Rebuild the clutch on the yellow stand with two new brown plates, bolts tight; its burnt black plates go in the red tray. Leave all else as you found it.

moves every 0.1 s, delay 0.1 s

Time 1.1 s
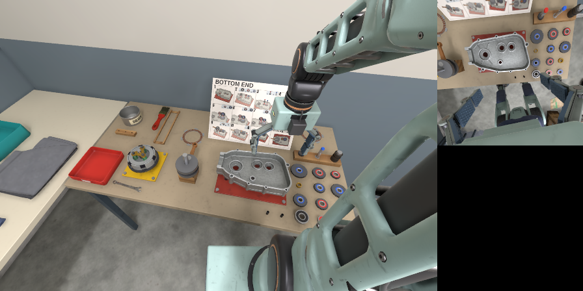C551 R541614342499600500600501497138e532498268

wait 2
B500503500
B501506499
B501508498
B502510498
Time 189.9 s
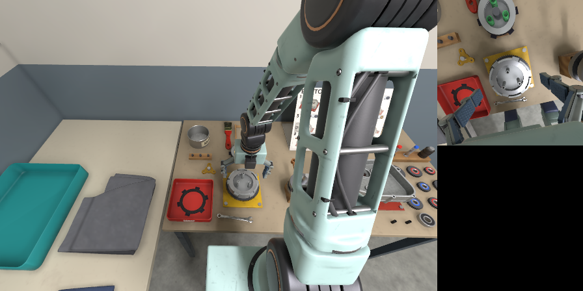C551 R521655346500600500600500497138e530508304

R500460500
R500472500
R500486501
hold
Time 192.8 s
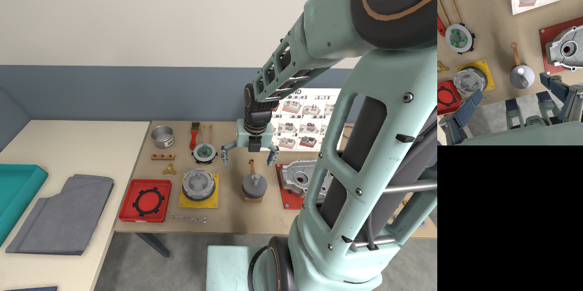C551 R521637346500600499600500497138e531501288

B501462500
B501461499
B501460499
B501460500
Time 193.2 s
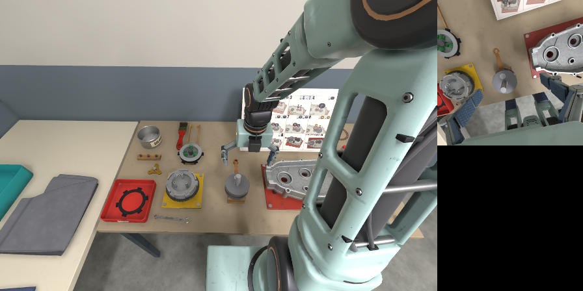C551 R521637346500600499600500497138e531501288

B501460500
B501460500
B501460500
B501461500
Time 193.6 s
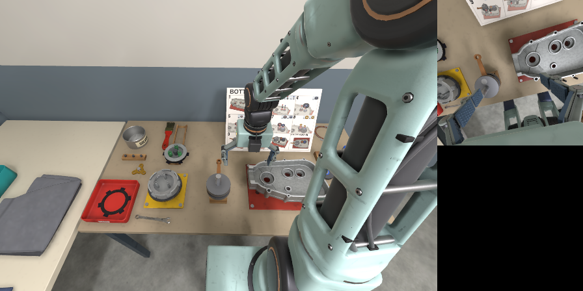C551 R521637346499600499600501497138e533501288

B501461500
B501462500
B501461500
B501463499
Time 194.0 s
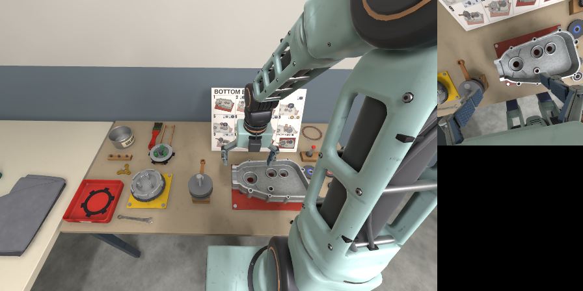C551 R521637346500600499600500497138e531501288

B501464499
B501466500
B501466500
B501467500
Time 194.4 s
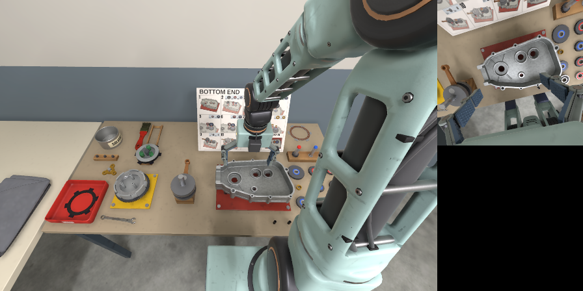C551 R521637346499600499600500497138e533501288

B501469500
B501471500
B501472500
B501473500
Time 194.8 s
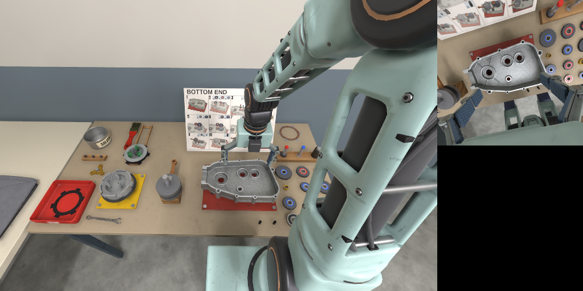C551 R521637346500600499600500497138e533501288

B501476500
B500478500
B500480500
B500482500
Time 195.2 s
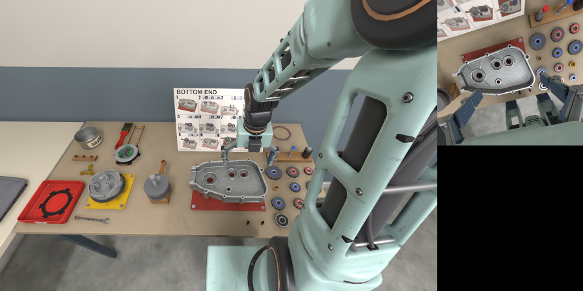C551 R521637346499600499600501497138e531501288

B501484500
B501486500
B500488500
B500491500
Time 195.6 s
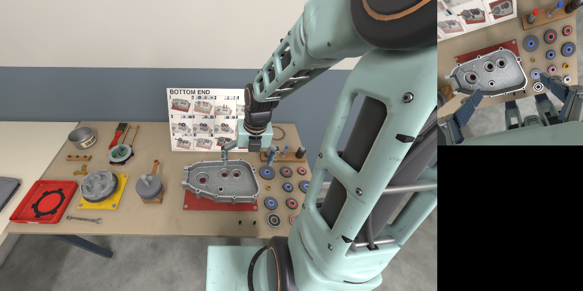C551 R521637346499600499600500497138e531501288

B500493500
B500495500
hold
hold
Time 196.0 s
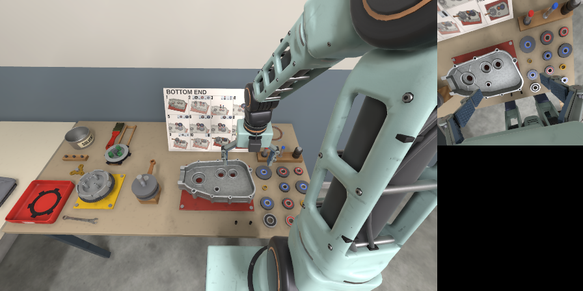C551 R521637346499600499600500497138e531501288

hold
hold
R502499500
R509496502
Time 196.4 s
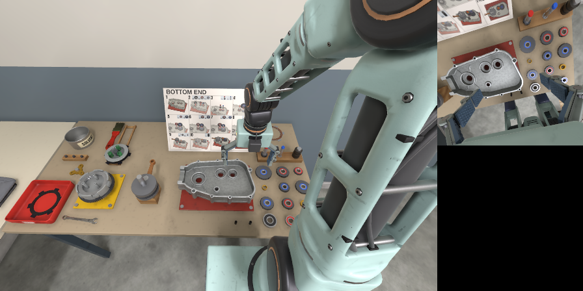C551 R521637346500600499600500497138e531501288

R518494506
R532498510
R544505513
R549510514
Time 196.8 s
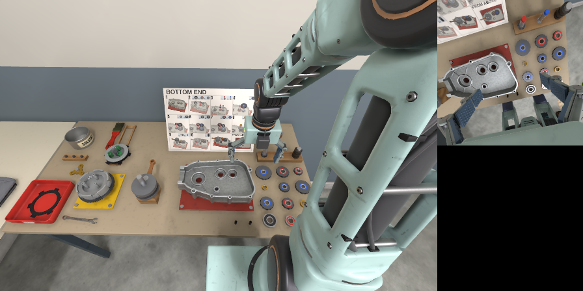C551 R529635349499600500600501497138e533501289

R549512515
R548513518
R547514522500500499500
R541515529
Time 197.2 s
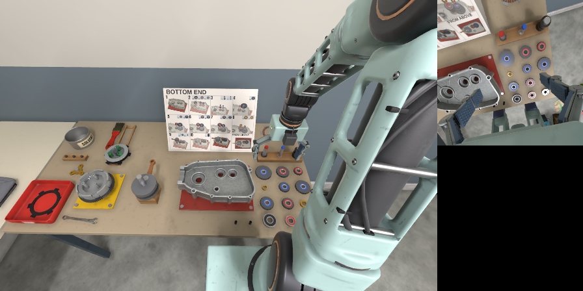C551 R550640356499600499600501497138e541505298

R536515535
R528515543
R520514547
R511513550
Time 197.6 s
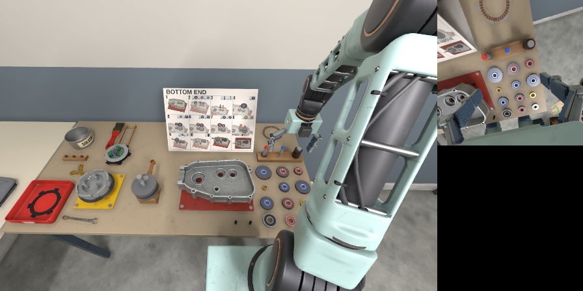C551 R566647371499600499600501497138e550515312

R505512552
R501512552
R499512552501500499500
R497515552
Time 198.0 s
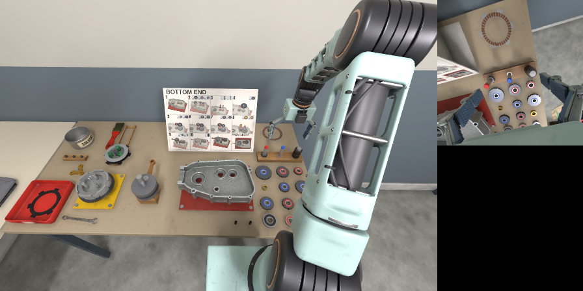C551 R570652393499600498600501497138e553529326

R497519551
R498523548
R499527546
R498534539
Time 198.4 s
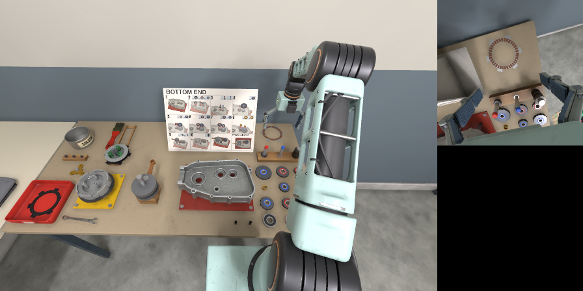C551 R569662417499600498600501497138e552556343

R498539531
R499535519
R499527509
R499514503
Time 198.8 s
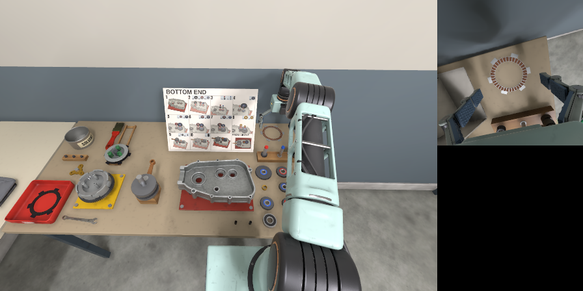C551 R569677428499600498600501497138e552577349

hold
hold
R500500500
hold
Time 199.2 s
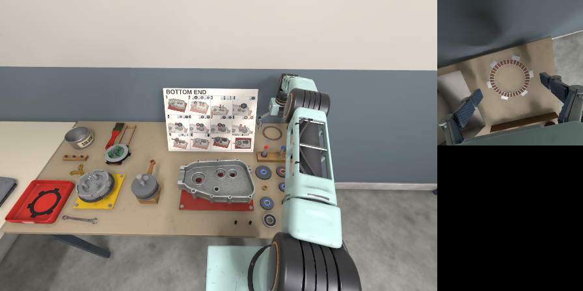C551 R569679428499600499600501497138e552577349

hold
hold
R500506501500500500494
R500512502
R500514502
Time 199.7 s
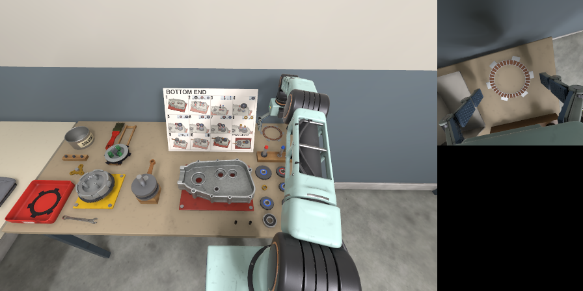C551 R569681429499600499600501497134e552578349

R500512502
R500510501
R500508501
R500505500
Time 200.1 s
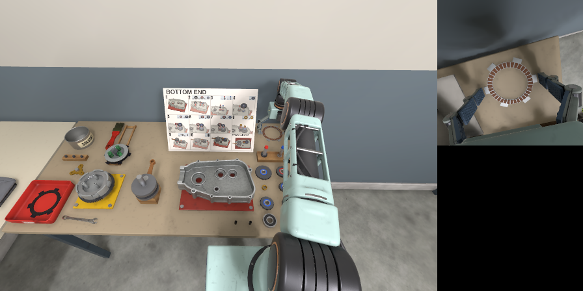C551 R569686429499600499600501497132e552585349

hold
hold
R500501500500500500489
hold
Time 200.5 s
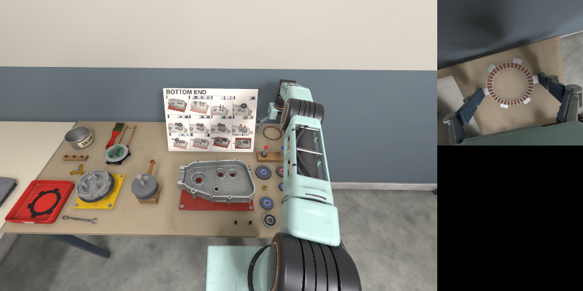C551 R569687429499600500600501497132e552585349

hold
hold
hold
R500503500500500500492
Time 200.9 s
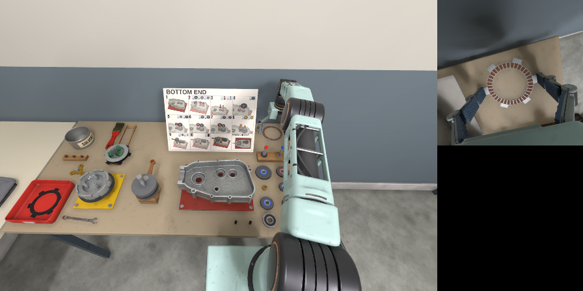C551 R569686430499600500600501497126e552585350

hold
hold
R500493500
R500481498
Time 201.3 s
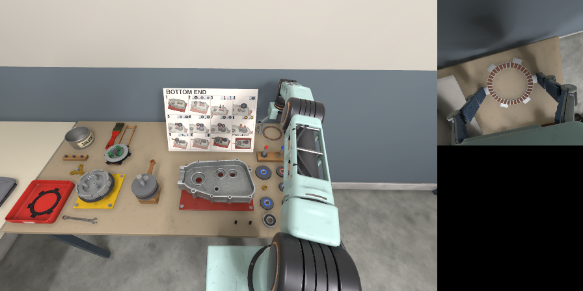C551 R569686429499600500600501497126e552585349

R501464494500500499500
R501454487
R501453478499500500500
R501458469
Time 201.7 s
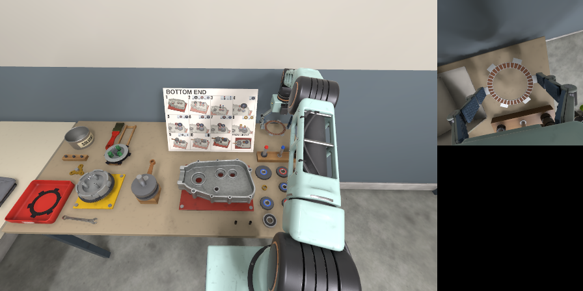C551 R569670426500600500600500497126e552568347

R501465461
R501471456
R501477452
R501481450
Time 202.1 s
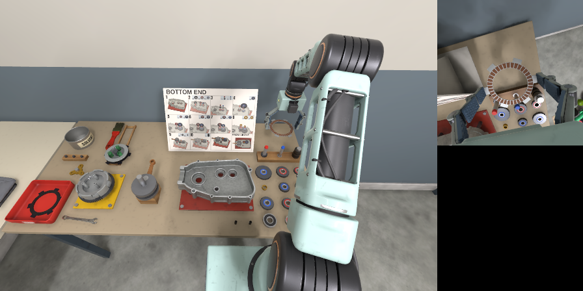C551 R569655408500600500600500497126e552542337

R501485448
R500487448
R497488449
R494487449
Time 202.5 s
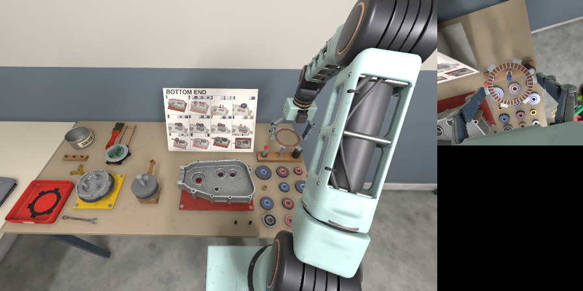C551 R569649386500600500600500497126e552524322

R487485452
R480484454
R471483458
R465483465
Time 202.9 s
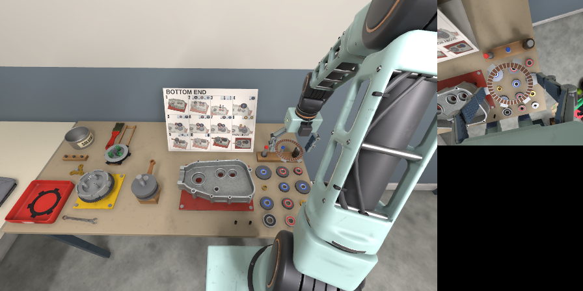C551 R561641363500600500600500497126e545509303

R459483473
R455484479499500501500
R452485483
R450487485
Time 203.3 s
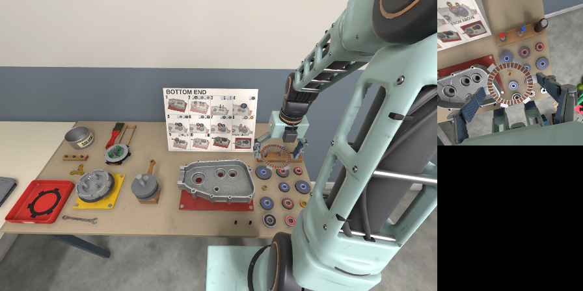C551 R545635353500600500600500497126e538503293

R450493486
R454500487
R466509491
R482515495
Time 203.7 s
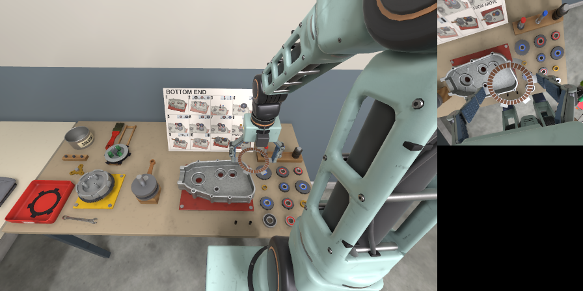C551 R523634347501600499600499497126e531501286

R493512499
R498504500
hold
hold
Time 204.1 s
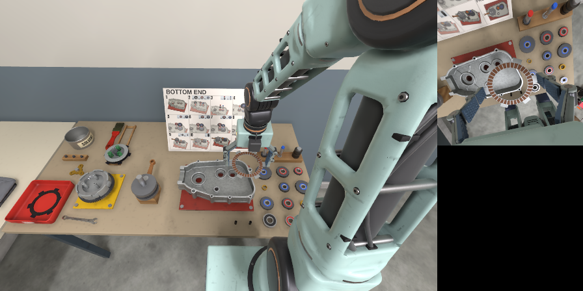C551 R521637346500600499600500497126e531502289

hold
B500501500
B500503500
B500506500
B500508500
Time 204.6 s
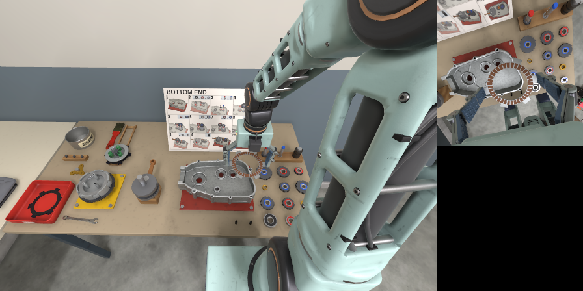C551 R521637346499600499600500497126e531501288

B500510500
B500513500
B499515500
B499517500
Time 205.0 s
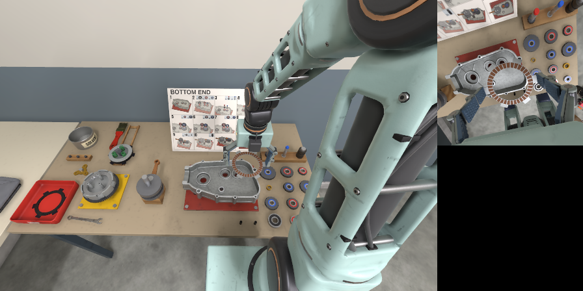C551 R521637346499600499600500497126e531501288

B500519500
B500521500
B499523500
B499525500
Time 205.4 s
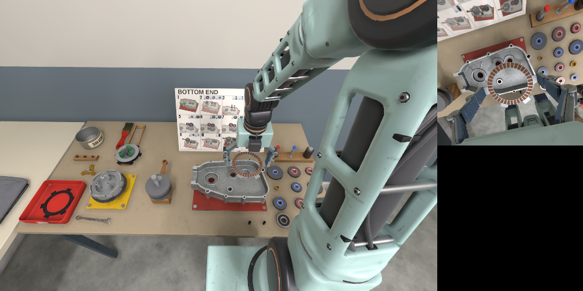C551 R521637346500600499600500497126e532501288

B499527500
B500528500
B500530500
B499532500
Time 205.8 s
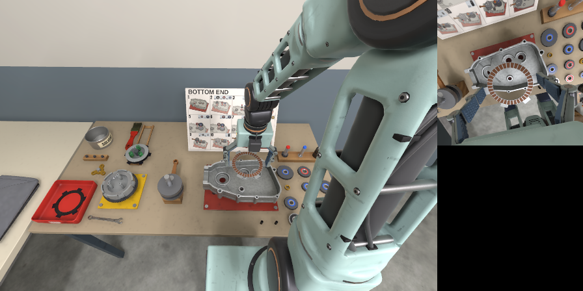C551 R521637346500600499600500497126e531501288

B499534500
B499535500
B499535500
B499536500
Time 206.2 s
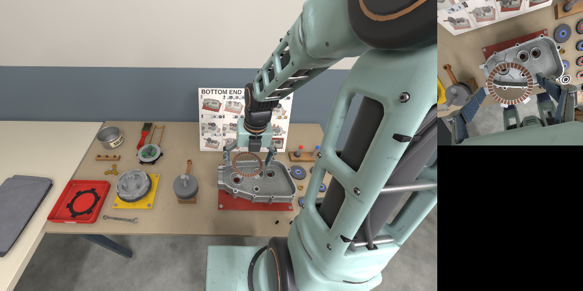C551 R521637346500600499600500497126e533501288

B499537500
B499539500
B499539500
B500539500
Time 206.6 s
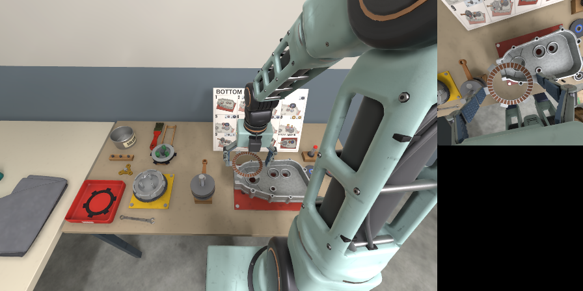C551 R521637346500600499600500497126e533501288

B500539500
B499539500
B499540500
B499541500
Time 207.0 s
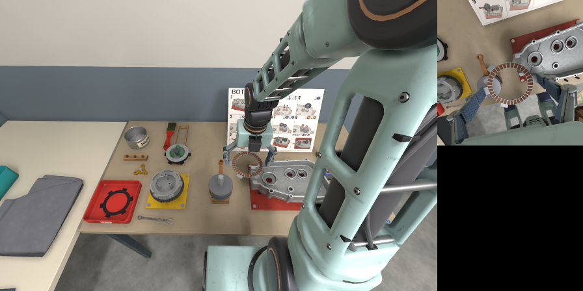C551 R521637347500600499600500497126e530501289

B499540500
B499540500
B499539500
B499539500
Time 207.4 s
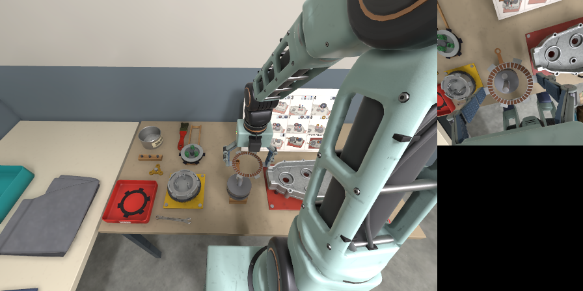C551 R521637346500600499600500497126e533501289

B499538500
B499537500
B499536500
B499535500
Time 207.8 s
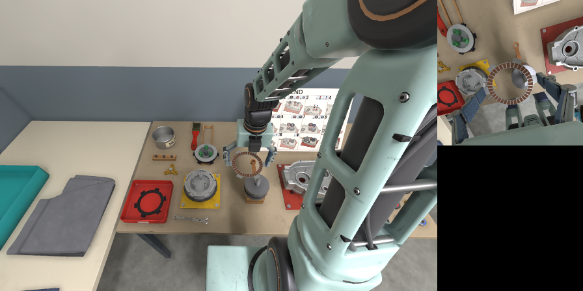C551 R521637346500600499600500497126e533501288

B499534500
B500533500
B500531500
B499530500
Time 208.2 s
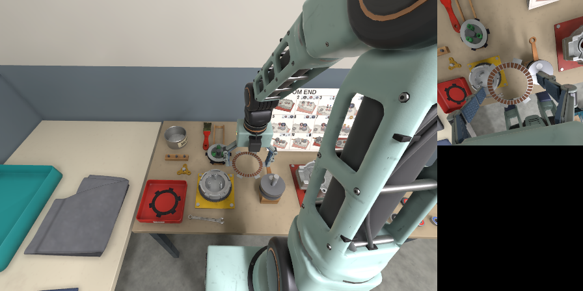C551 R521637346500600499600500497126e531501288

B499528500
B499527500
B500525500
B500522500
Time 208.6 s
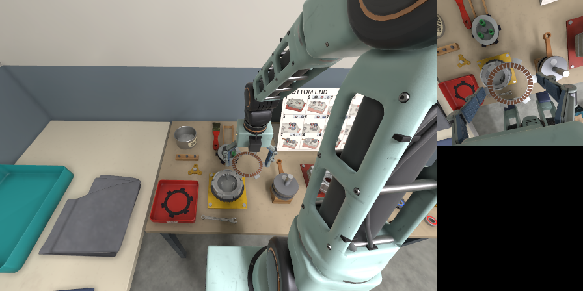C551 R521637346500600499600500497126e532501288

B500520500
B499519500
B499517500
B500514500
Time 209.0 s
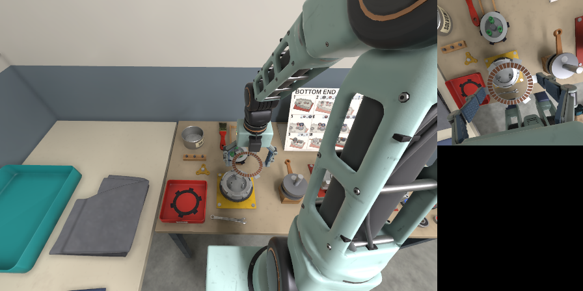C551 R521637346500600499600500497126e532501289

B500512500
B500510500
B500507500
B500505500
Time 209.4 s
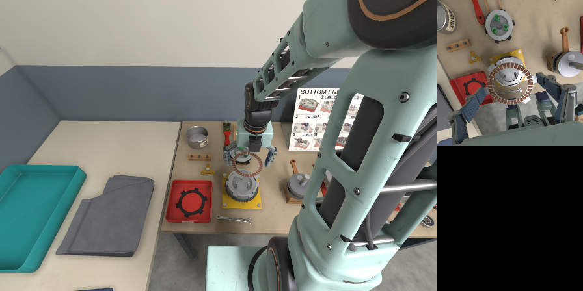C551 R521637346500600499600500497126e531501289

hold
hold
hold
R500499500
